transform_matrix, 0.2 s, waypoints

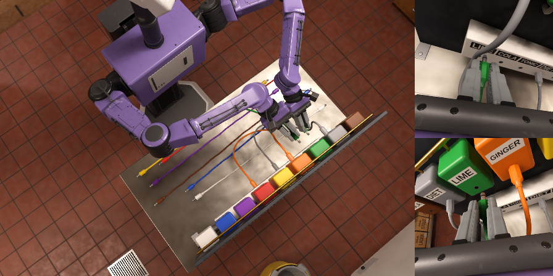R 598 164 291, 83 20 -52, -4 -90 -42, 15. L 602 262 166, 81 -15 -56, -4 -98 20, 15. Base. Camera 595 -212 1345, -17 13 -98, 64 77 -1
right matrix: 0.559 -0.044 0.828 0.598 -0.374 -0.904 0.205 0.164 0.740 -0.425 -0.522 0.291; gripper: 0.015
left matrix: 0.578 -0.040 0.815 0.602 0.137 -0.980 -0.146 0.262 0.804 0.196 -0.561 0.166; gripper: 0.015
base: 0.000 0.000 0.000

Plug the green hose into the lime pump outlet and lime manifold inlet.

right matrix: 0.558 -0.044 0.829 0.621 -0.378 -0.902 0.207 0.184 0.739 -0.429 -0.520 0.276; gripper: 0.000
left matrix: 0.583 -0.040 0.811 0.622 0.137 -0.980 -0.147 0.260 0.801 0.197 -0.566 0.116; gripper: 0.000
base: 0.001 0.000 -0.001
